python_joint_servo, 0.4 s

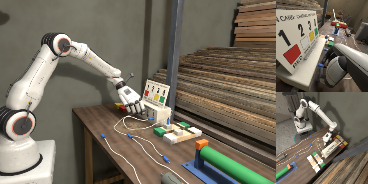R joints -37 28 92 -71 80 124, 667 238 33, 40 7 -91, 18 -98 0, 8, tips 23 46 154, 25 88 157, 9 62 96, -14 59 84, -31 57 75. Torso joints 398. Base. Camera 266 -809 443, 33 91 -24, 94 -33 5
arm.servo_j([-0.646, 0.485, 1.603, -1.233, 1.399, 2.161])
arm.gripper.move(0.008)
arm.move_thumb(0.023, 0.046, 0.154)
arm.move_index(0.025, 0.088, 0.157)
arm.move_middle(0.009, 0.062, 0.096)
arm.move_ring(-0.014, 0.059, 0.084)
arm.move_little(-0.031, 0.057, 0.075)
torso.move(0.398)
base.move(0.000, 0.000, 0.000)

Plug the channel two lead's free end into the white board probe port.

arm.servo_j([-0.650, 0.461, 1.617, -1.234, 1.411, 2.152])
arm.gripper.move(0.011)
arm.move_thumb(0.024, 0.043, 0.154)
arm.move_index(0.025, 0.089, 0.157)
arm.move_middle(0.009, 0.062, 0.105)
arm.move_ring(-0.014, 0.057, 0.093)
arm.move_little(-0.030, 0.054, 0.083)
